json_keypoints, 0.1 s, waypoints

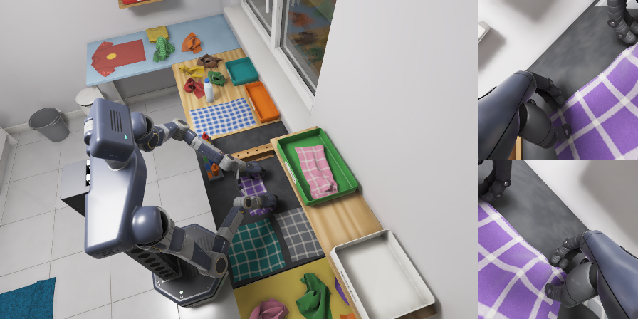R 554 -23 21, 21 1 -98, 96 21 20, 31, tips 15 24 125, 24 70 125, 6 70 125, -10 40 66, -22 39 59. L 552 148 20, 21 0 -98, -97 15 -20, 31, tips 15 -23 124, 24 -70 125, 6 -70 125, -10 -40 66, -21 -39 59. Base. Camera 294 -591 1338, 12 55 -82, 95 -30 -6
{"right": {"points": [529.7, -24.5, 138.5, 529.8, -28.7, 15.8, 578.8, -17.9, 26.2], "thumb": [14.8, 23.5, 124.5], "index": [23.8, 69.8, 125.1], "middle": [6.2, 69.8, 125.3], "ring": [-9.8, 40.1, 66.0], "little": [-21.5, 38.9, 59.4]}, "left": {"points": [527.0, 147.4, 137.5, 526.8, 151.6, 14.9, 576.5, 144.0, 25.3], "thumb": [14.6, -23.3, 124.0], "index": [23.8, -69.6, 125.0], "middle": [6.4, -69.7, 125.2], "ring": [-9.6, -40.0, 66.0], "little": [-21.5, -38.9, 59.4]}, "base": [0.0, 0.0, 0.000]}

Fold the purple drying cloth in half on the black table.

{"right": {"points": [539.6, -28.3, 134.7, 539.7, -33.5, 12.0, 589.6, -21.1, 22.8], "thumb": [15.7, 22.2, 125.3], "index": [23.7, 69.4, 125.1], "middle": [6.2, 68.3, 125.2], "ring": [-9.8, 41.0, 66.1], "little": [-21.0, 39.7, 58.8]}, "left": {"points": [535.2, 148.5, 135.1, 535.0, 152.9, 12.4, 584.7, 143.4, 22.9], "thumb": [16.1, -22.9, 124.4], "index": [23.7, -68.8, 125.0], "middle": [6.4, -68.9, 125.1], "ring": [-9.6, -40.8, 66.1], "little": [-21.1, -38.8, 58.5]}, "base": [0.3, -0.2, 0.000]}
